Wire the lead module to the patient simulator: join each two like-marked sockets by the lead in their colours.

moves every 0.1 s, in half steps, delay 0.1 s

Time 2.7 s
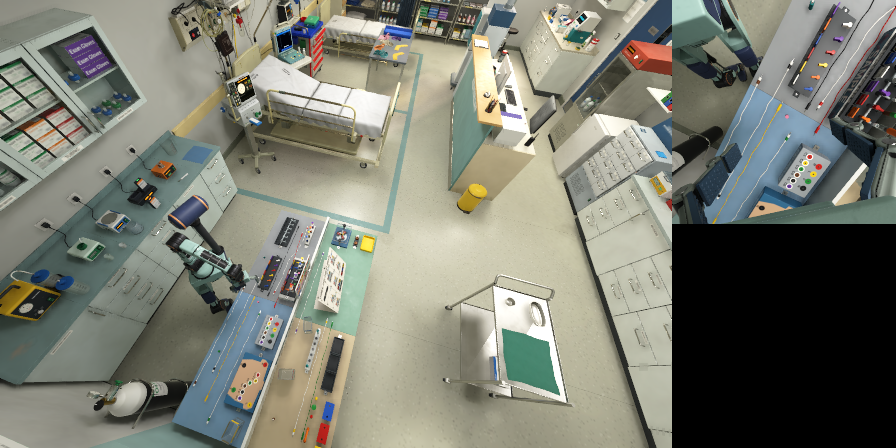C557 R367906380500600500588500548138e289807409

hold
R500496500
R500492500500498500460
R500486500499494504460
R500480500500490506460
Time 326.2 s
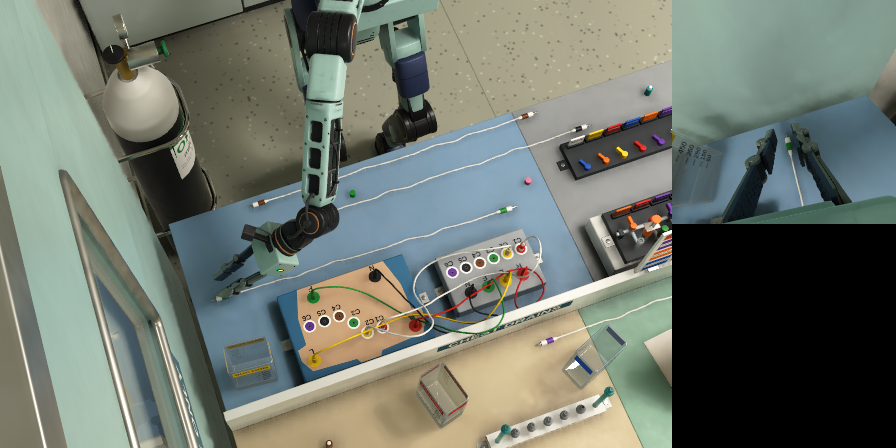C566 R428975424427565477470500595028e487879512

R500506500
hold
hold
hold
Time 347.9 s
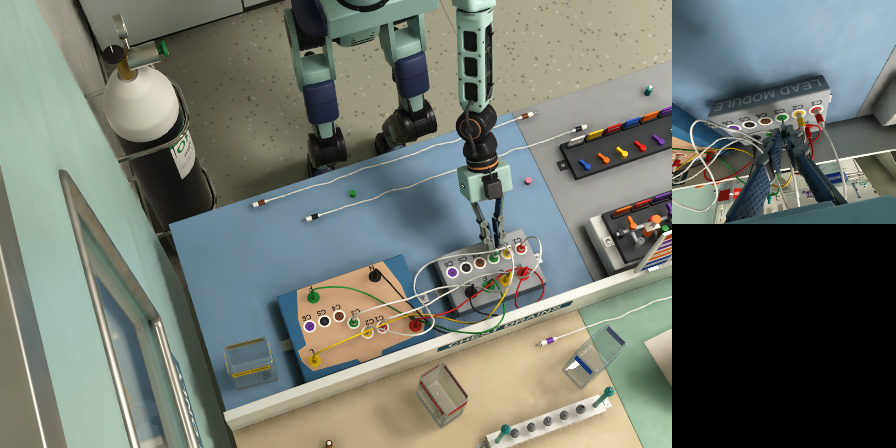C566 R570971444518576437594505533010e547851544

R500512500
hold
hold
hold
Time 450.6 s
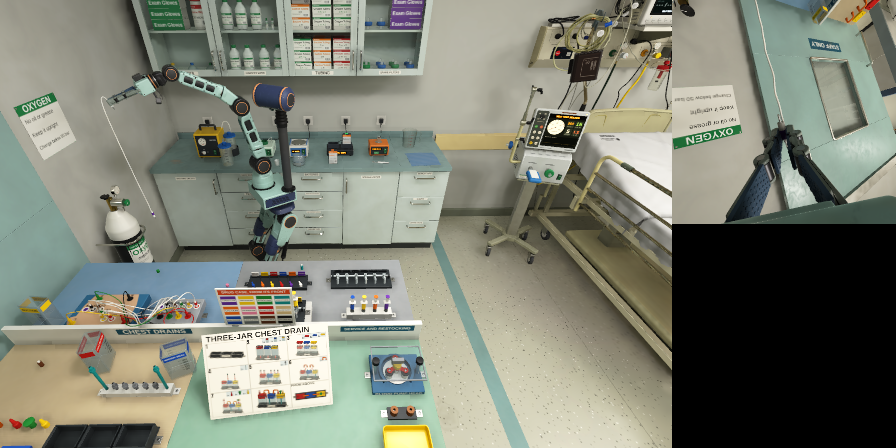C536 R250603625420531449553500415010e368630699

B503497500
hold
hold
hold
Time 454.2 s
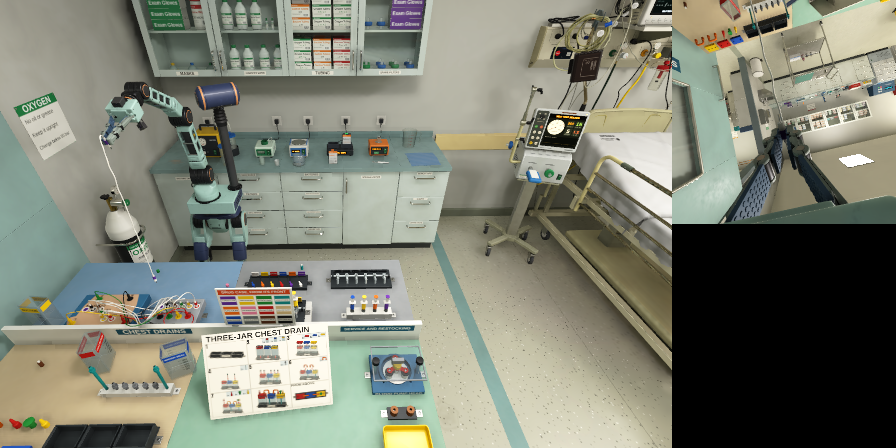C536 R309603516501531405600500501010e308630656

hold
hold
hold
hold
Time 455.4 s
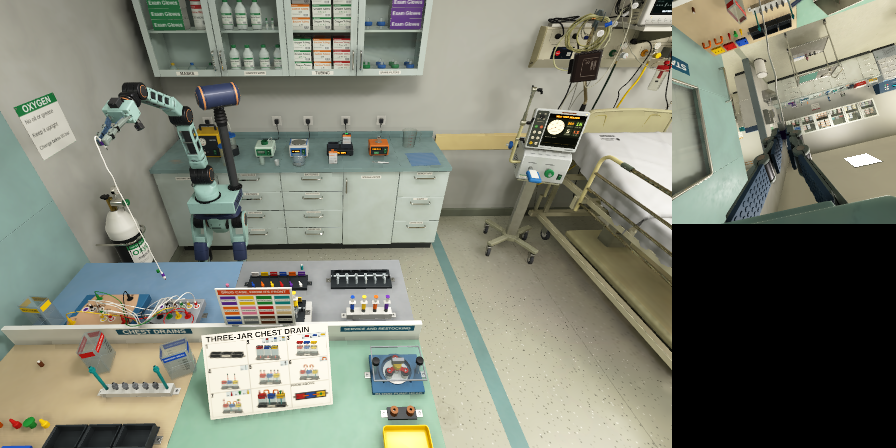C536 R302605517498532405600498497010e307630658

R448512515504510498500
R443514516503510495500
R434516518504512493500
R422520519506514494500
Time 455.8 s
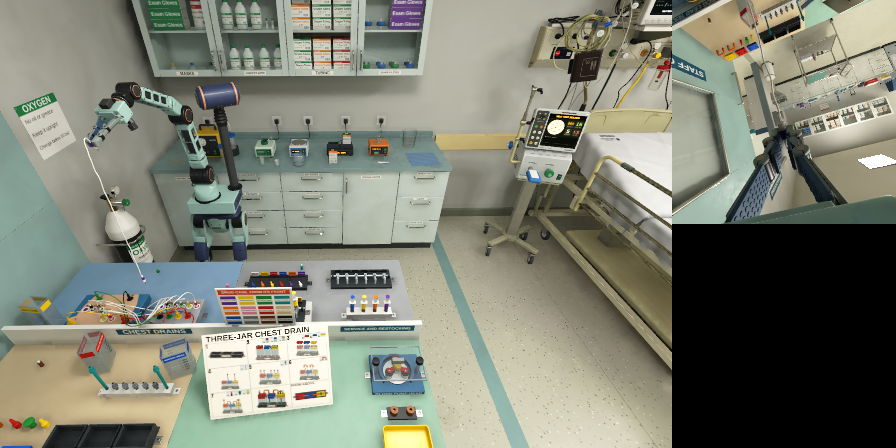C536 R289608521492535407599494489010e306629661

R417520523506514494500
R407522527506516494500
R402524528507518493500
R400526527507518493500
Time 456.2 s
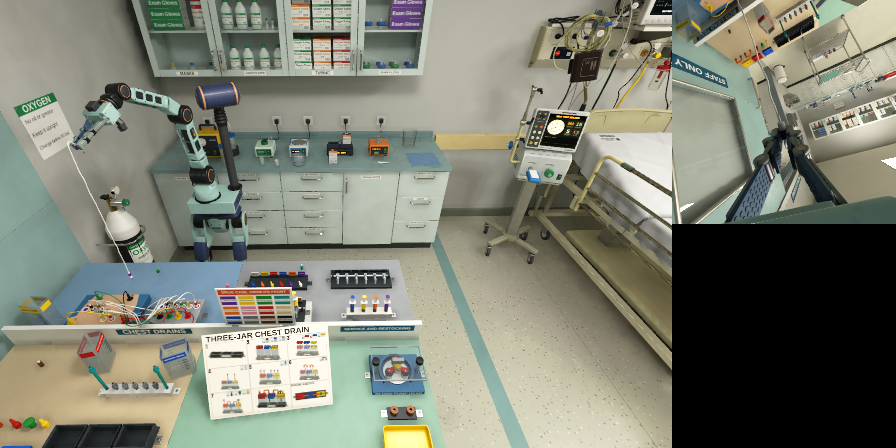C536 R269613526483540410597491478010e304629661

R399524526507518493500
R397526527507518493500
R400524527507518493500
R407522527507518493500
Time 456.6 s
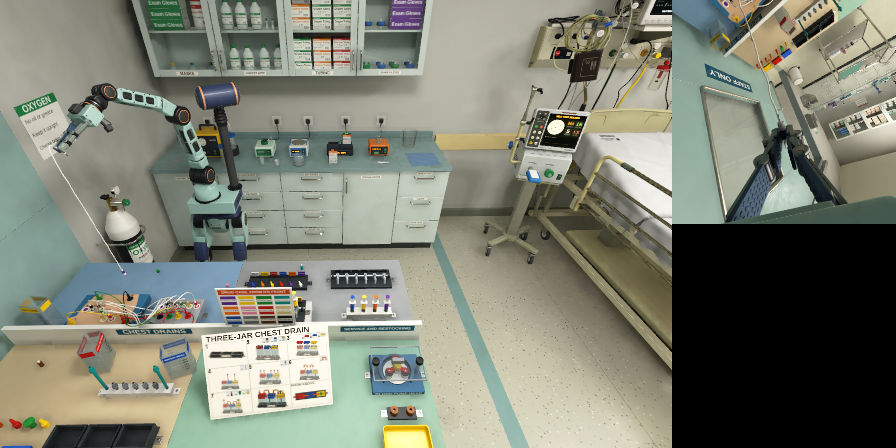C536 R247619532474546415593486465010e301630658

R414520524506516494500
R424518518505514496500
R434518518503512495500
R443514516503510495500
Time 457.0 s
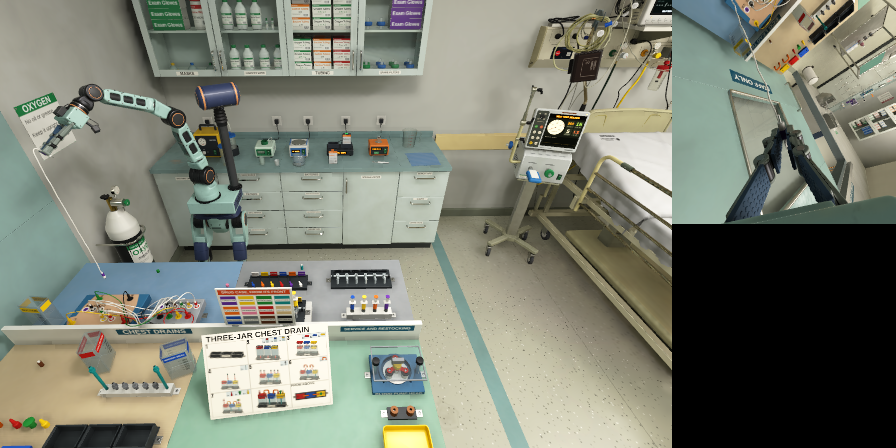C536 R231622536468551420588484455010e298631654

R448512515505510496500
R452514512504510498500
R455520512502508497500
R462530511502506497500
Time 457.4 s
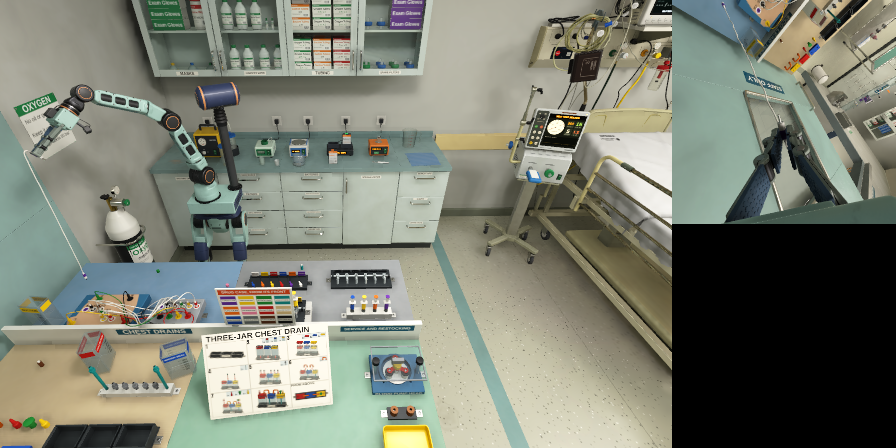C536 R219626539464554424584483448010e294633650

R473542509501504498500
R491552506501506498500
R513558506503506495500
R536562504507506493500
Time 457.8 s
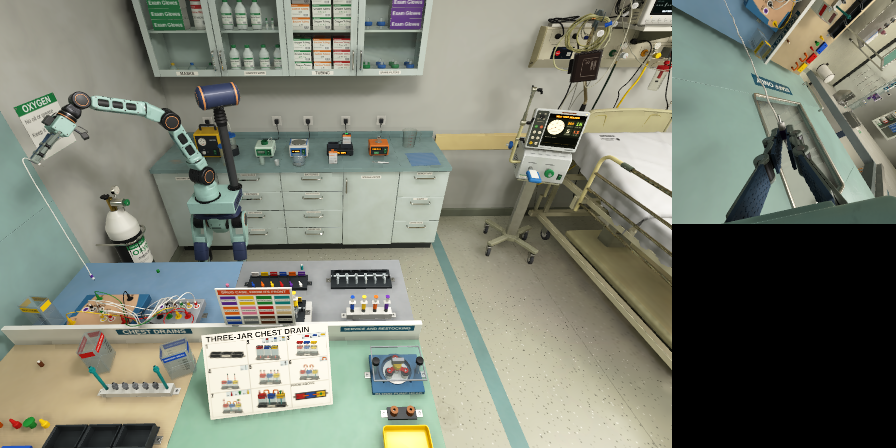C536 R213636541462556426581481444010e296631653

R556560502511508490500
R578552504513512487500
R591548506514516485500
R594546505513516482500
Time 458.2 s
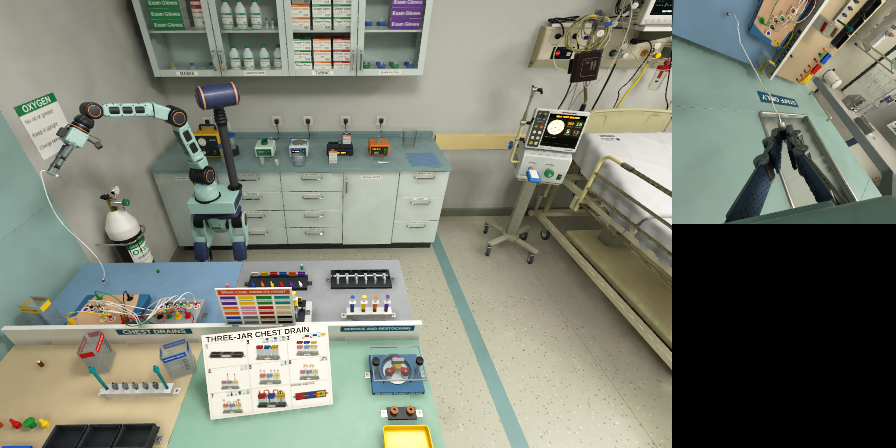C536 R225647542462563432576480438010e300630658

R594546505515516481500
R593548507516516482500
R597550504516514482500
R594552505513514482500
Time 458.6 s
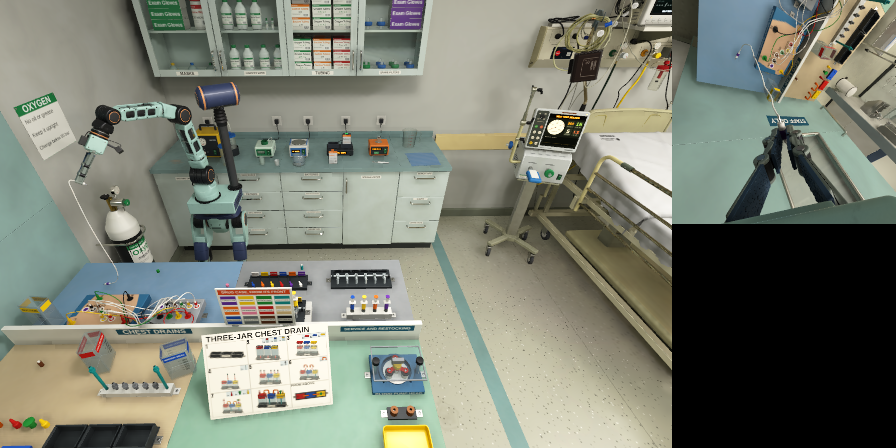C536 R246658544462574445565478427010e304629661

R591554506513516482500
R592558504513516482500
R591562503515514481500
R588564503513514482500
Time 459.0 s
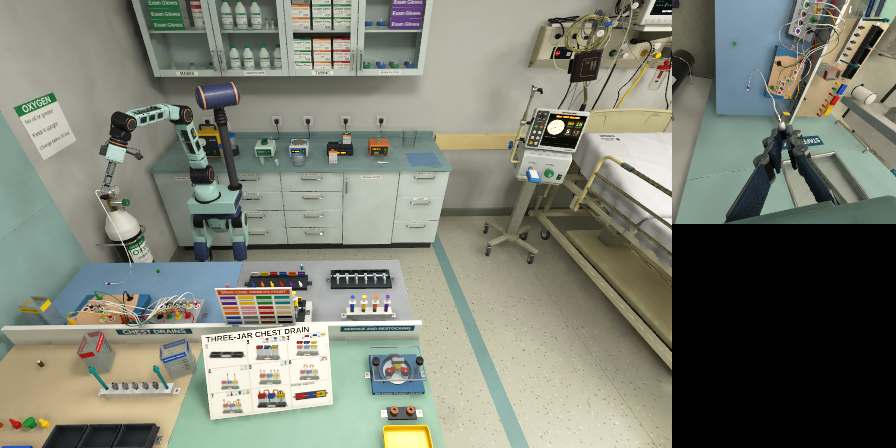C536 R266670545466584457553479418010e306630660

R586564502512514484500
R585568504514514485500
R586570502513512482500
R583572503512512484500
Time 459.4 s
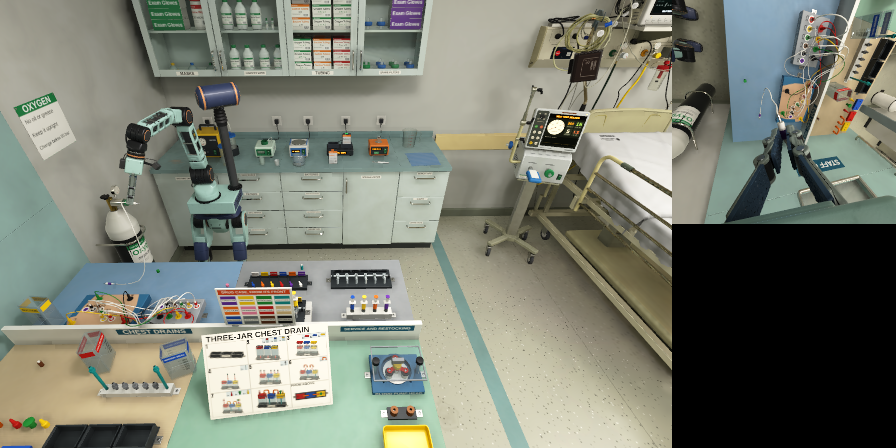C536 R285684546473591469541482411010e308630655

R579572503511512486500
R578572504511512486500
R576576503512512484500
R576578503511512486500
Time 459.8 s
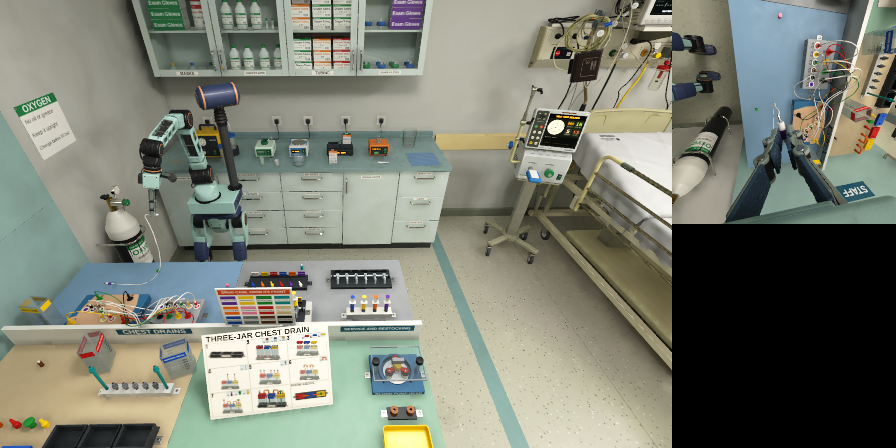C536 R305702547481596481529487405010e311633647

R574578502511512486500
R576578503510512485500
R573576501509510486500
R572578503507508488500
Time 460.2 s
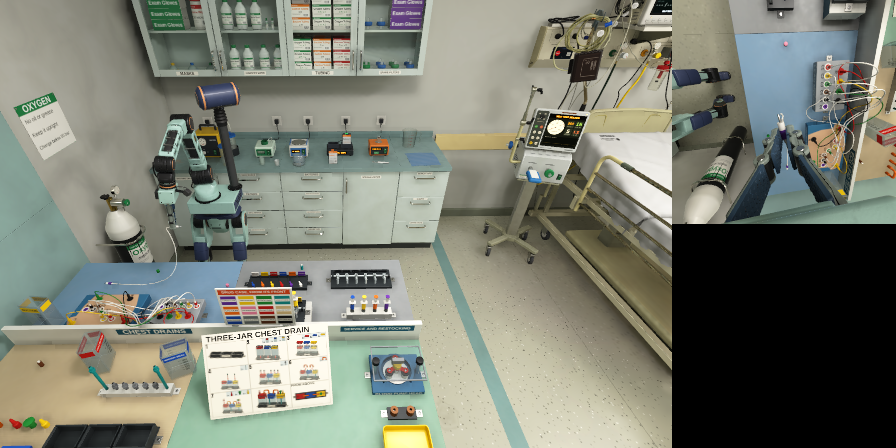C536 R322719548490599491519493402010e315636638

R572580503506508490500
R570580502505506492500
R570582502504504493500
R567582502503504495500
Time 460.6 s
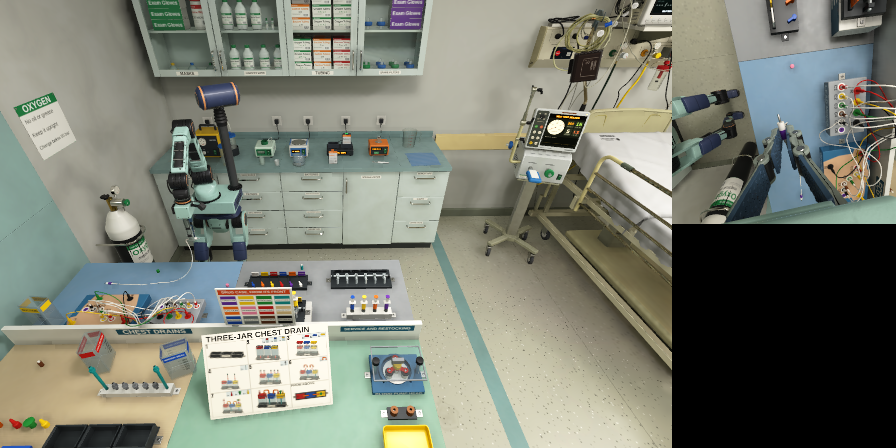C536 R336735548496600496514497401010e318639632

R569584503502504497500
R567584502
R567584502500502496500
R566586504
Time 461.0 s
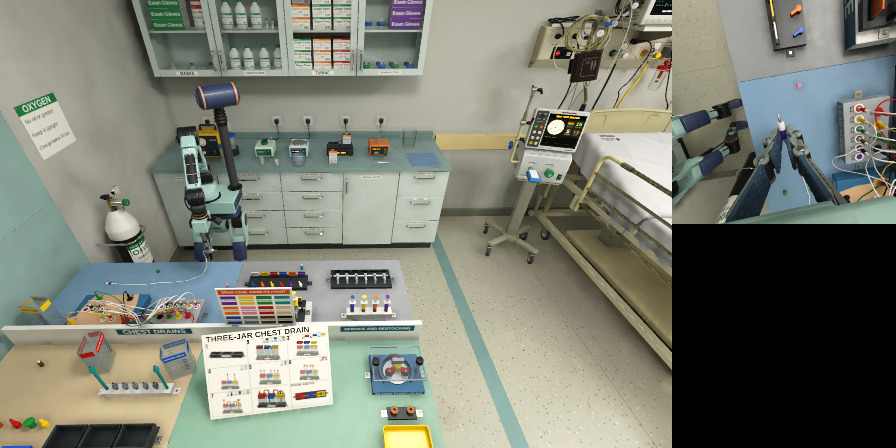C536 R352756549498600499511499401010e327647622

R563586502502502497500
R558588501
R554592504
R544586504
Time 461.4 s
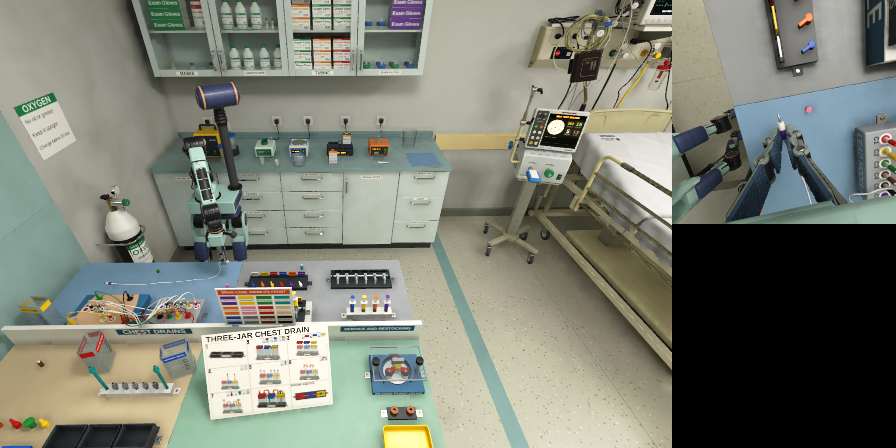C536 R364773550500600501510501400010e334654615

R536578504
R525562502
R516548501
R507530500
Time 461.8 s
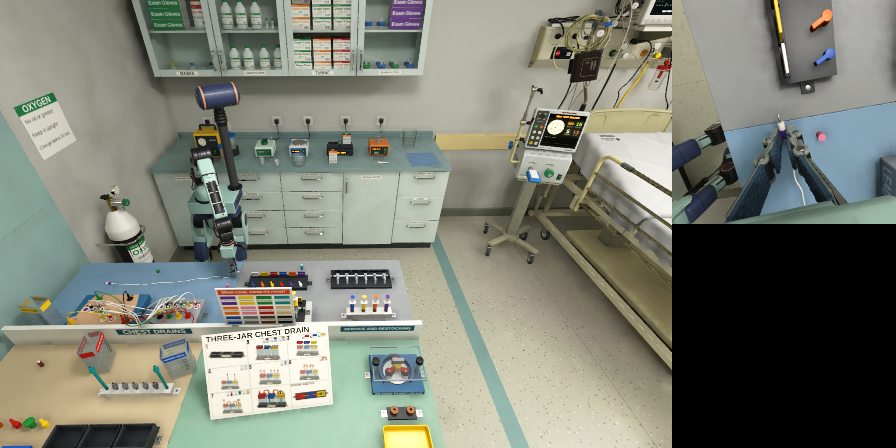C536 R373791550500600500510500400010e342665609

R502516501
R500506500
hold
hold
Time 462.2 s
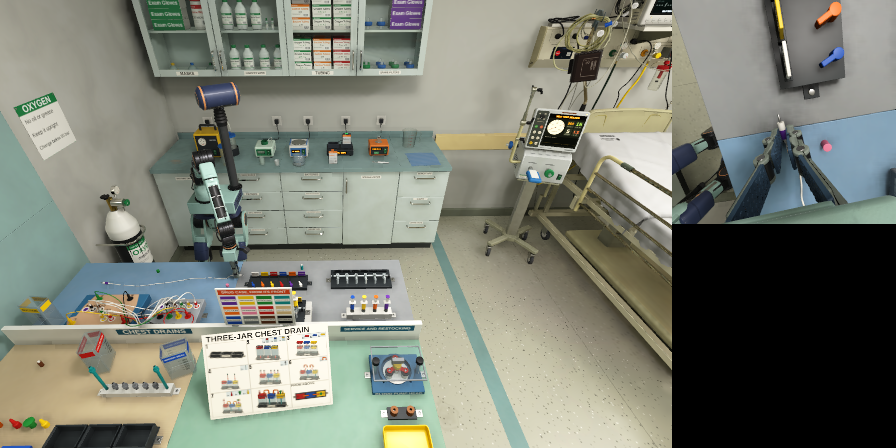C536 R374795550500600500510500400010e343666608

hold
R500500500500500500511
hold
hold
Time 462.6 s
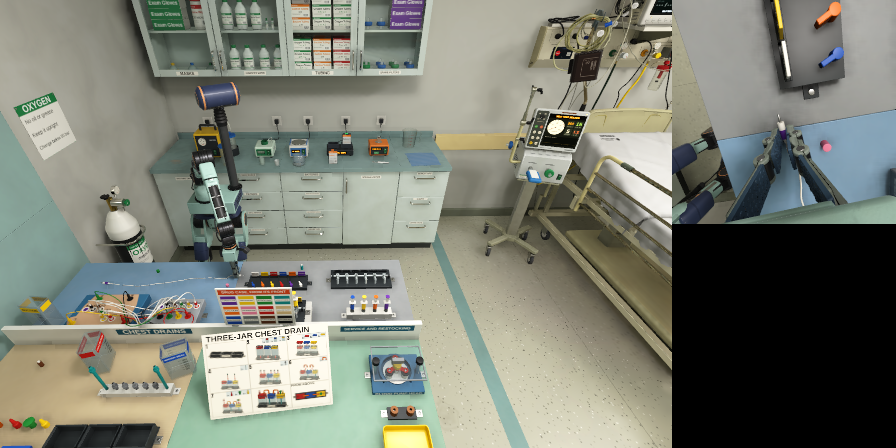C536 R374795550500600500510500400016e342666608

hold
hold
hold
R500496500
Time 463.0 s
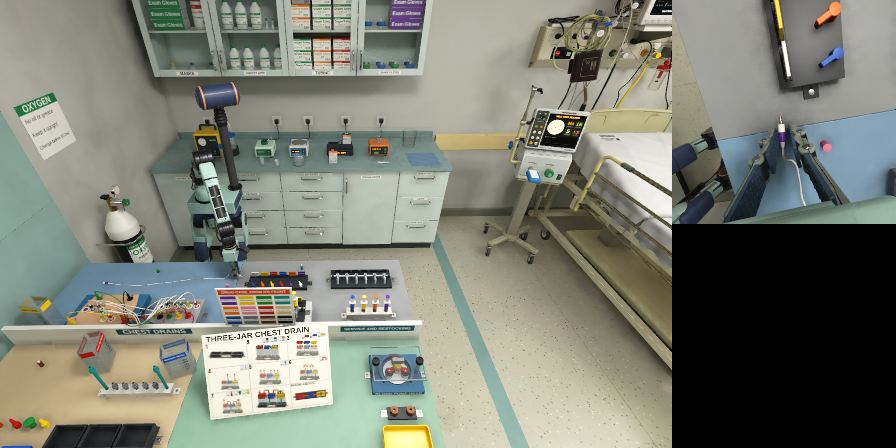C536 R374795550500600500510500400021e342666608

R500490500499500497507
R500484500501500491500
R499480502501500487500
R498476499503500481500
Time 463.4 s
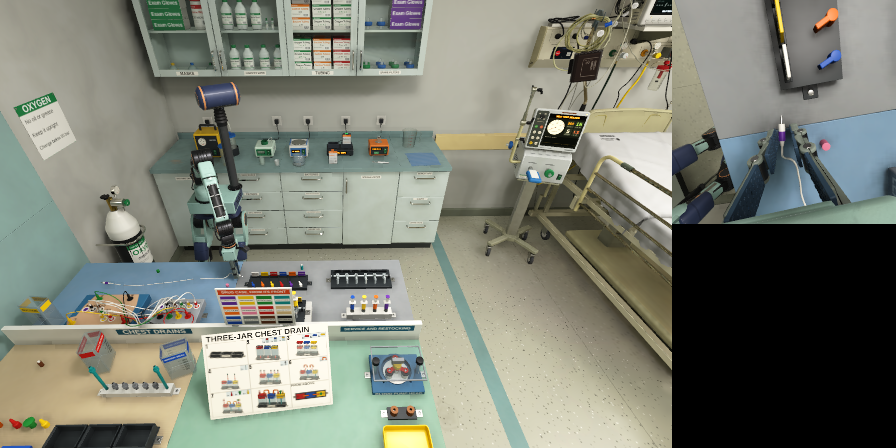C536 R374792550504600500510500400028e339663608

R498470499503500473500
R494470498503500469500
R494470498504500467500
R492470497504500464500
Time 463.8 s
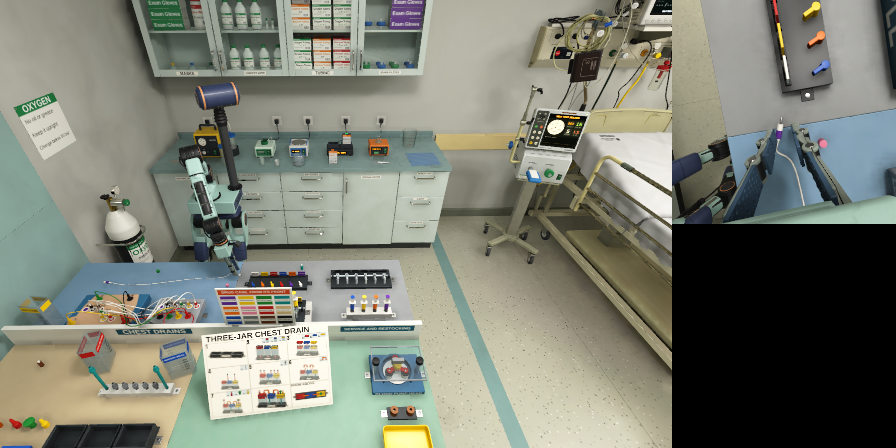C536 R373786550524597502510500400028e323659607

R492470497504500464500
R491472499504500464500
R492476497504500464500
R492486497504500464500
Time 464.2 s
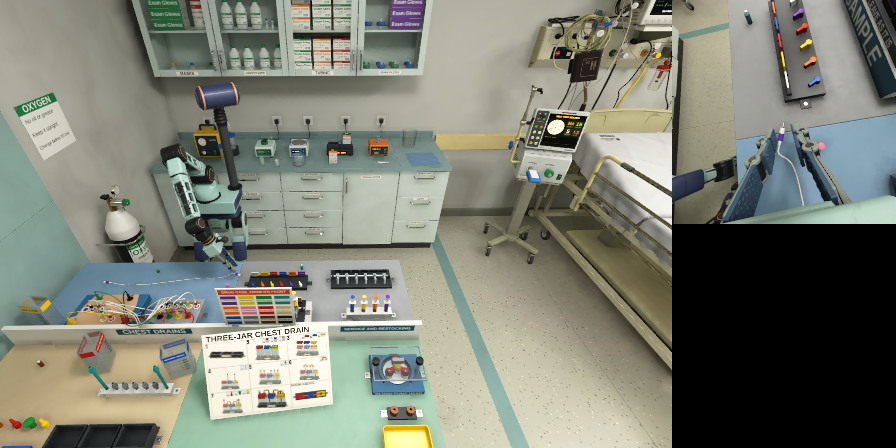C536 R372780550546589504510500400028e309659605

R496498500504500464500
R498510499504500467500e417554474
R498518499504500472500
R500522500502500478500
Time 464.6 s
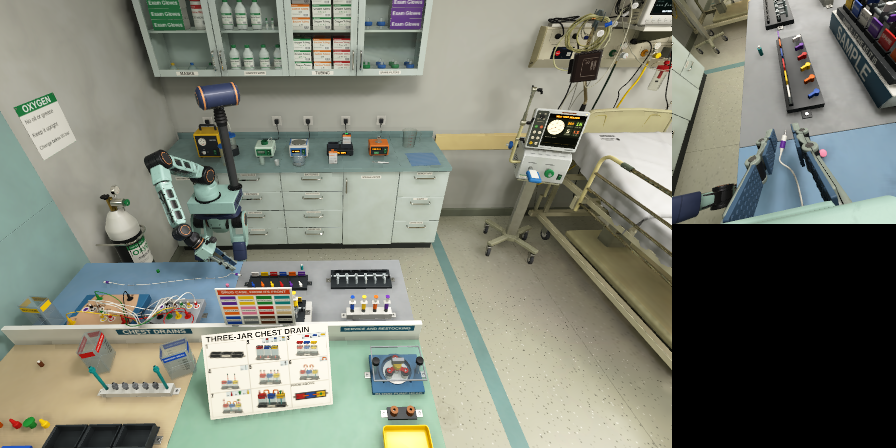C536 R370780549568573506509500400028e287670599

R502522501502500482500
R502516501
R500512500500500496500
hold
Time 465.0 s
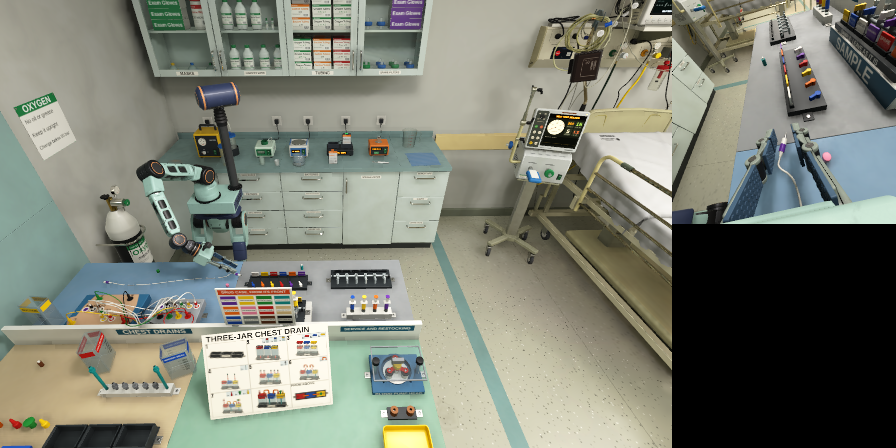C536 R371784549576565507510500400028e282677597

hold
hold
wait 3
R499502502
hold
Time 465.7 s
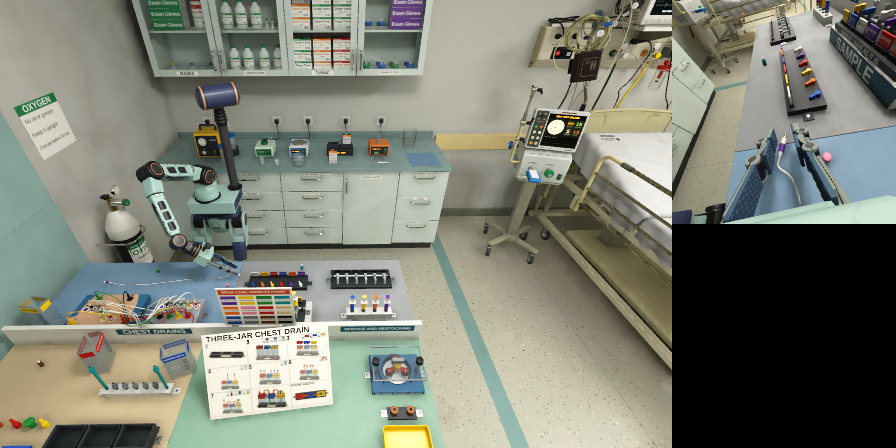C536 R371784549576564507510500400028e281677597

hold
hold
R502496501500502500500
R501492503500506500500
R500490504500512500500
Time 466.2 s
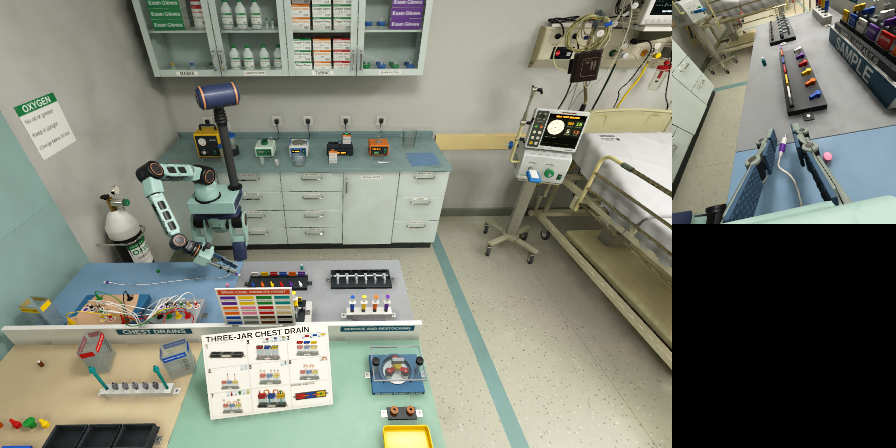C536 R371784550576564506508500400028e281677597

R497492505500520500500
R495500508500528500500
R495504511498534499500
R495506511498534499500
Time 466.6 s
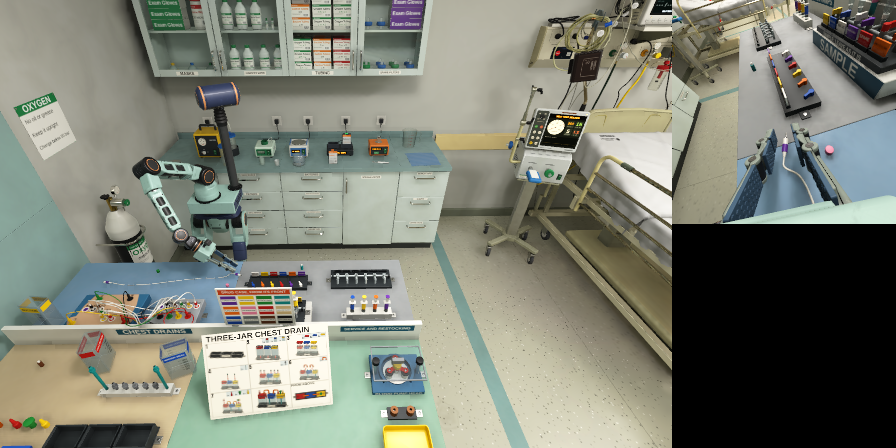C536 R370783552576564490487500401028e273674602

R496506510500528500500
R498506506501520498500
R498504503501514498500
hold
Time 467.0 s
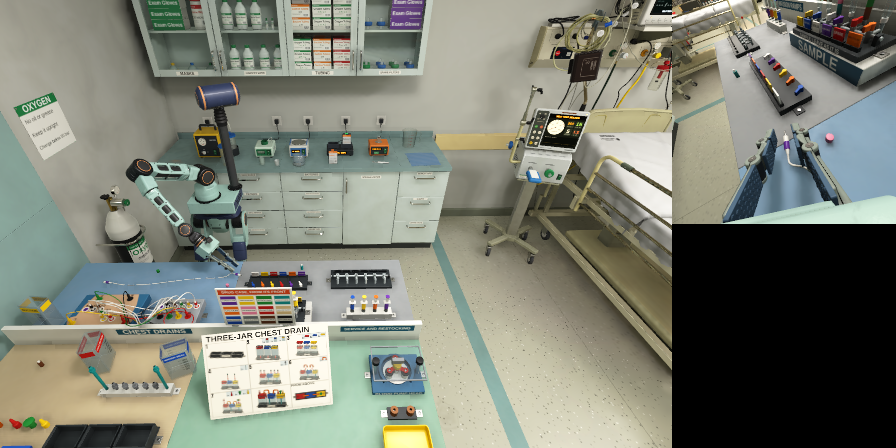C536 R369784553574564478472500404028e265678604

hold
hold
hold
R501508503500500500490
